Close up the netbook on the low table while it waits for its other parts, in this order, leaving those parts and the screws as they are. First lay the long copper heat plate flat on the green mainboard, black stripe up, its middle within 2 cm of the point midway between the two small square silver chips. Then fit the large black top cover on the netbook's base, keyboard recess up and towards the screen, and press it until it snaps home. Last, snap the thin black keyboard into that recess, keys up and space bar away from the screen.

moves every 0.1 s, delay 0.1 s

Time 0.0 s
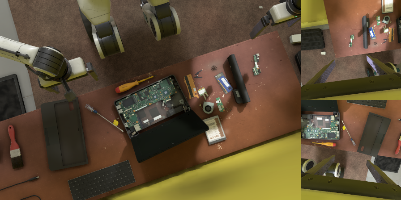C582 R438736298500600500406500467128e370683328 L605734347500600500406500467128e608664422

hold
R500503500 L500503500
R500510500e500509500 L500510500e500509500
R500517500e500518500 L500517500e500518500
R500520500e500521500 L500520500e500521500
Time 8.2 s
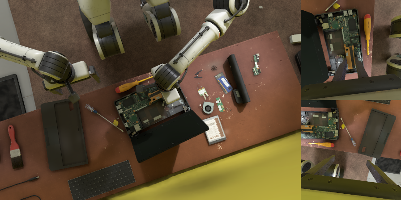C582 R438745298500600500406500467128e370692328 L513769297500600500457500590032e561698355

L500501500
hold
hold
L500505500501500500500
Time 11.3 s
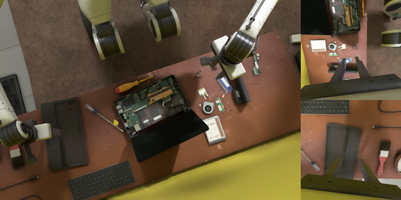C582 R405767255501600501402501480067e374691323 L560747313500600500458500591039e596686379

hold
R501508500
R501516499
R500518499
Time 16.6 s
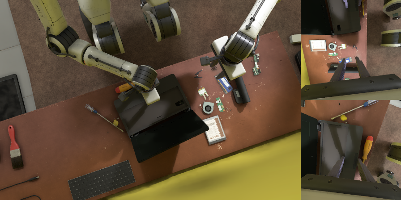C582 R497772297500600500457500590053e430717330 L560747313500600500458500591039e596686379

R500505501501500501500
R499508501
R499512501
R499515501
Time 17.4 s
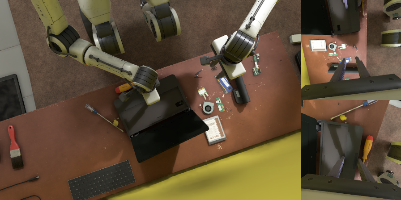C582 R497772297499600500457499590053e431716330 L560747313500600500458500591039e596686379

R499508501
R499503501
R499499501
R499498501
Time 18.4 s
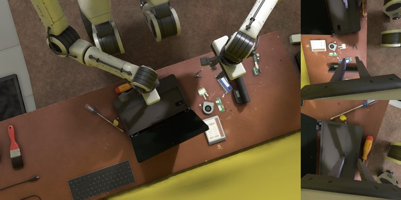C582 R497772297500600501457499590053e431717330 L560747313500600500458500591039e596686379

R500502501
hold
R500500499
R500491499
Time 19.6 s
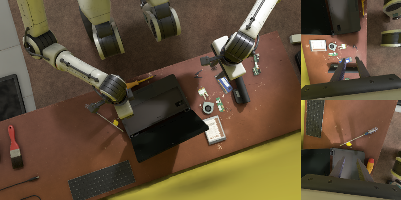C582 R477764277506599486462515591039e413716327 L560747313500600500458500591039e596686379

R478499452495502499492e490488486
R480499451495502499500e493486485
R482499450495501498492
R483500450495501498500
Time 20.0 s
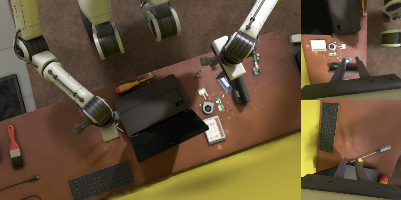C582 R467764255508597478465523591023e408711322 L560747313500600500458500591039e596686379

R484500450495502498492
R484499450494502498500
R484499450494502498500
R485501451494502498500
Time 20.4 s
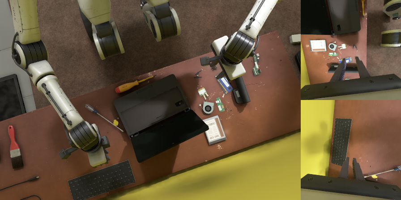C582 R459764233510595471468530590014e410705315 L560747313500600500458500591039e596686379

R486503455494501498500
R490508467496501499500
R495512481497501500500
R499509492
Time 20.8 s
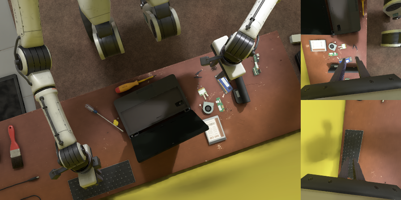C582 R454766216512593466470536588014e416697308 L560747313500600500458500591039e596686379

hold
hold
hold
R499509498498500499500
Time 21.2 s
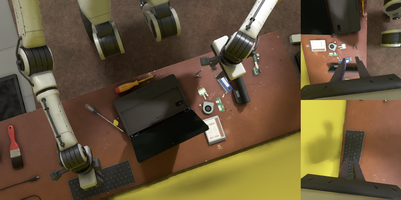C582 R454768215512593464470537588014e418697308 L560747313500600500458500591039e596686379

R500517496497499498500
R500518497498499499500
R500511500
R498506508
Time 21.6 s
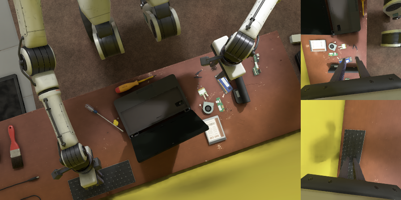C582 R454774214513591462470540586014e419698309 L560747313500600500458500591039e596686379

R495503517
R491503525e470518518
R490503528
R490503529
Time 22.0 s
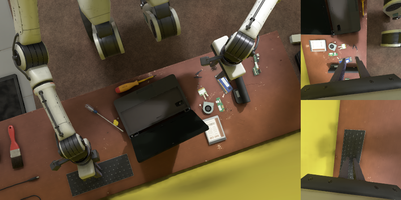C582 R451774221513591461470541586014e411703314 L560747313500600500458500591039e596686379

R489503529
R489504530
R490504529
R491504525
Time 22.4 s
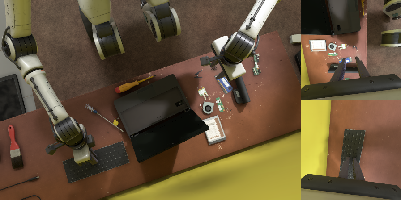C582 R447774233513591461470542586014e400709323 L560747313500600500458500591039e596687379

R493503519501500500540
R497498511503500501540
R499493503506500502540
R501492497511500503540
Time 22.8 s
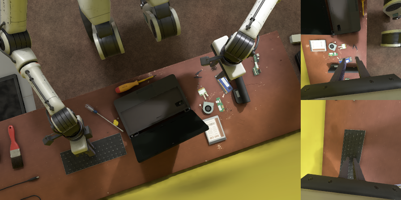C582 R445773240513592463470539587014e394711328 L560747313500600500458500591039e596687379

R500495497515500505540
R501496497516500506540
R502497497516500506540
R502497496515500506531
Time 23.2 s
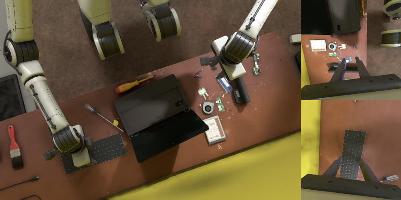C582 R445771238506598484468517593080e403705317 L560747313500600500458500591039e596687379

R501496497513500505500
R500497499508500503500
hold
hold
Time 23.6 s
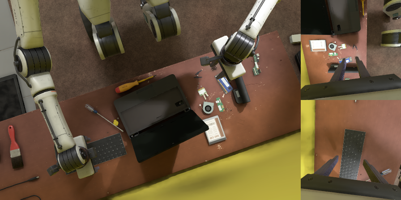C582 R446770237500600500467500594100e417695307 L560747313500600500458500591039e596687379

hold
R500507500
R500513500
R500514500
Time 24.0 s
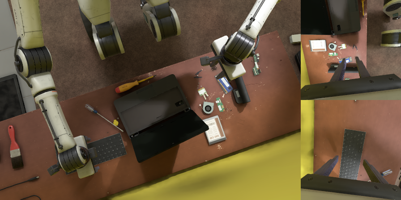C582 R446772237500600500467500594100e417695307 L560747313500600500458500591039e596687379

R500511500
R500509500
R500507500
R500504500
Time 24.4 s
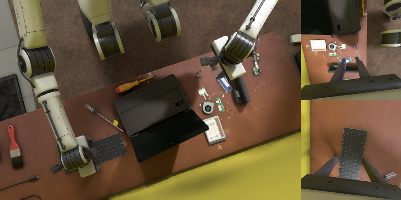C582 R446777237500600500467500594100e420695307 L560747313500600500458500591039e596687379

hold
hold
R500502500500500500494
hold
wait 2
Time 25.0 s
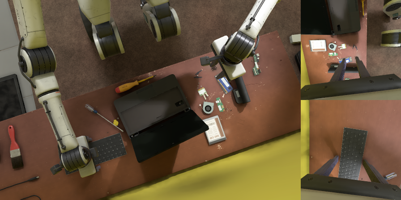C582 R446777237500600500467500594100e420695306 L560747313500600500458500591039e596687379

hold
R500502501500500500494
hold
R500502500500500500494
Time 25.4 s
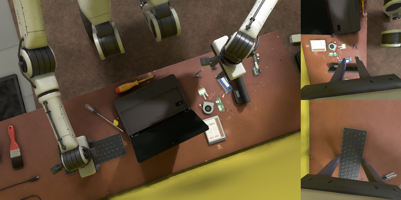C582 R446777237500600500467500594088e420695307 L560747313500600500458500591039e596687379

hold
R500502501500500500494
R500496501
R500485501
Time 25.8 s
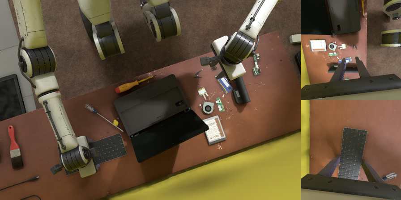C582 R446777237500600500467500594087e420695307 L560747313500600500458500591039e596687379

R498472506
R493466519e466509510
R490473533e459514518
R487487545
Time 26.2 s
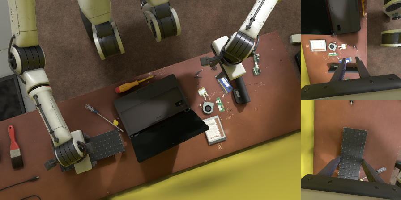C582 R444765243500600498467501594087e411698309 L560747313500600500458500591039e596687379

R495497549
R512500548501498500500
R529501541
R540501531502498500500
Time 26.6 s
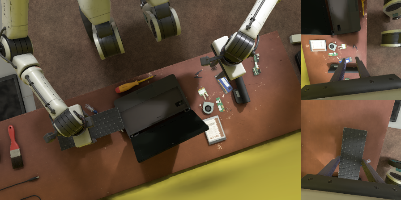C582 R446763263500600498466502594087e398706320 L560747313500600500458500591039e596686379

R548500523502497500500
R551499517500497500500e532504495
R552500514500498500500e535502495
R553500511500498499500e538500495
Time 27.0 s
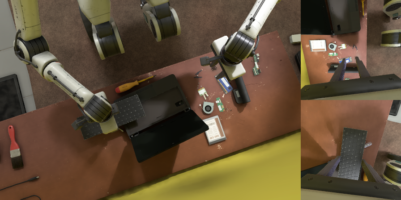C582 R467763273499600500462500593087e409710321 L560747313500600500458500591039e596686379

R553500511500498499500
R552500510500498499500
R551502510500497500500
R549505510499497500500
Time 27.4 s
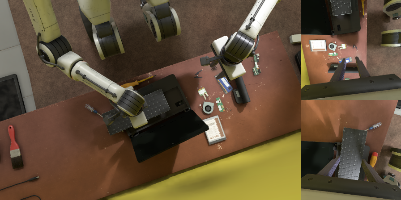C582 R490764278500600501459499591087e427709319 L560747313500600500458500591039e596686379

R539510507
R522515504
R509515502
hold
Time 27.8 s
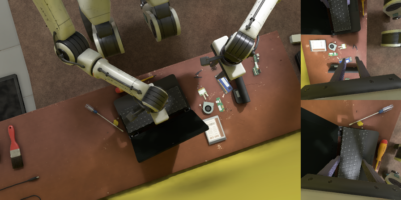C582 R504769280499600500458500591087e441707320 L560747313500600500458500591039e596686379

hold
hold
hold
R499503500
R499505500
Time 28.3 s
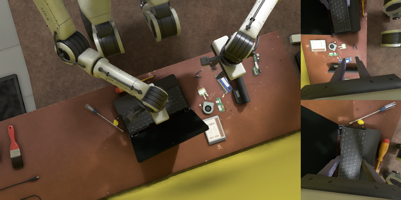C582 R504770280500600499457500591087e441707321 L560747313500600500458500591039e596686379

R499505500501500500500
R500504500501500500510
R501502500500500499507
hold
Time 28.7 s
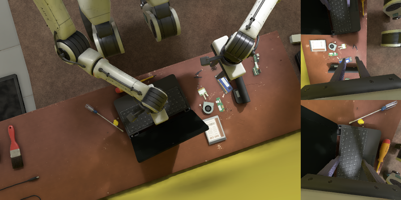C582 R504771280500600500458500591087e441707321 L560747313500600500458500591039e596686379

R500502501
hold
R500502500500500500500
hold
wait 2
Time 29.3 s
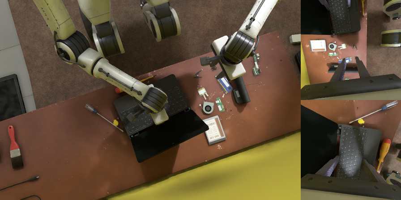C582 R504771280500600500457500590094e441708321 L560747313500600500458500591039e596686379

hold
R500496500
R500492500500499500494
R500493500
R500498500500500500500
hold
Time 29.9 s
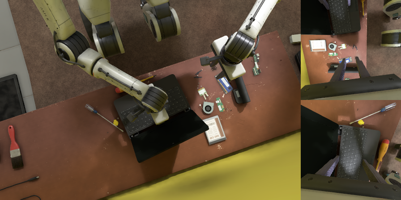C582 R504769280500600500457500590094e441707321 L560747313500600500458500591039e596686379

R500500500500500500494
hold
R500500500500500500494
hold
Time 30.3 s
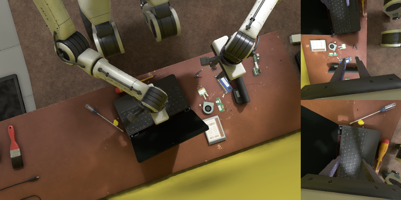C582 R504769280500600500457500590082e441707321 L560747313500600500458500591039e596686379

R500500500500500500494
hold
R500500500500500500494
hold
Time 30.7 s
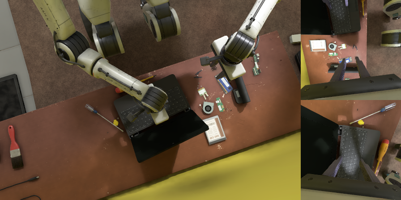C582 R504769280500600500457500590070e441707321 L560747313500600500458500591039e596686379

R500500500500500500496
hold
hold
R500504500
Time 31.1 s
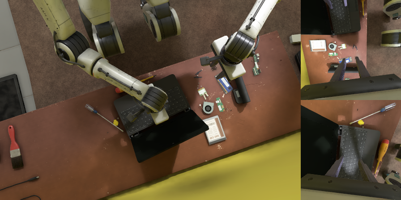C582 R504769280500600500457500590060e441707321 L560747313500600500458500591039e596686379

R500509500
R501511501
R501510501
R501514501
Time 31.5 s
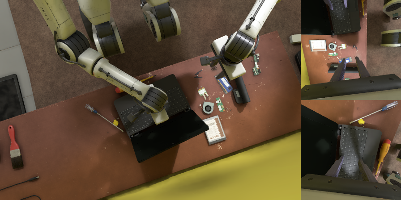C582 R504771280500600500457500590060e441707321 L560747313500600500458500591039e596686379

R501517501e499501501
R501517501
hold
hold
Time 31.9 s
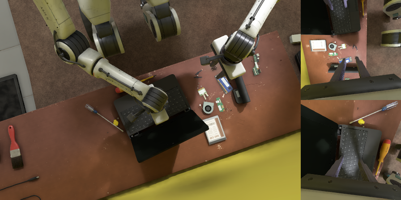C582 R504771280500600500457500590060e441707321 L560747313500600500458500591039e596686379

hold
R501506501
R501494502500500499540
R500475505
R497458508
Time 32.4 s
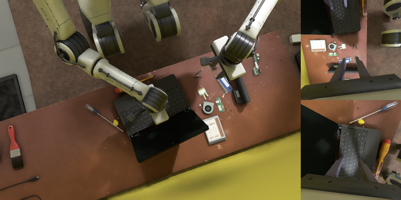C582 R504771281500600500457500590060e441707321 L560747313500600500458500591039e596687379

R492455515
R488458523e488501497
R487461526e485496491
R488465525e481486481
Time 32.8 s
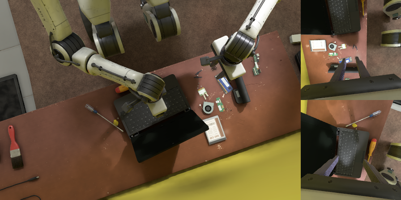C582 R501752287501600499457501590100e437708320 L560747313500600500458500591039e596686379

R490473519e483482479
R492482513e488484483
R496491507e494490491
Re499496497
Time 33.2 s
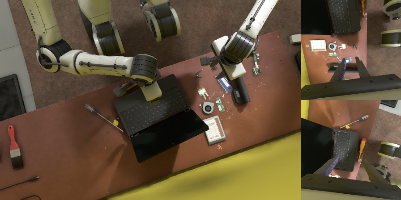C582 R497740296501600499457501590100e429702312 L560747313500600500458500591039e596686379

R500500501
hold
hold
hold
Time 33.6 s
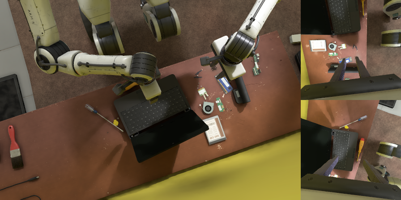C582 R497739296500600500457500590100e429701312 L560747313500600500458500591039e596686379

hold
hold
hold
hold
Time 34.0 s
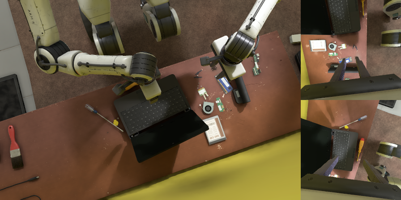C582 R497739296500600500457500590100e429701312 L560747313500600500458500591039e596686379

hold
hold
hold
hold
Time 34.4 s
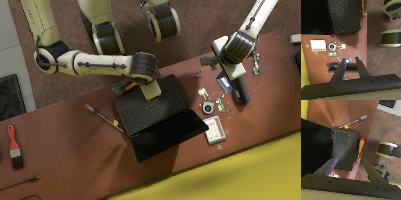C582 R497739296500600500457500590100e429701312 L560747313500600500458500591039e596686379

hold
hold
hold
hold
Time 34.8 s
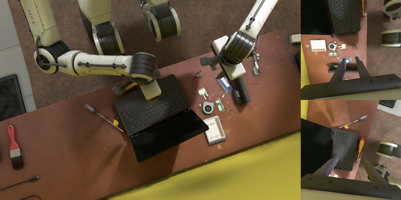C582 R497739296500600500457500590100e429701312 L560747313500600500458500591039e596686379

done
